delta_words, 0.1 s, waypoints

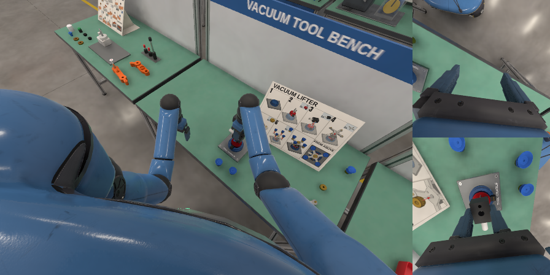R 162 724 455, 0 100 0, -70 0 -72, 40. L -139 731 460, 0 100 0, -92 0 39, 94. Base. Camera 851, 0 86 52, 100 0 0

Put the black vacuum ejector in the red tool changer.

R down 31 cw 1 close 40 L up 1 B500500500
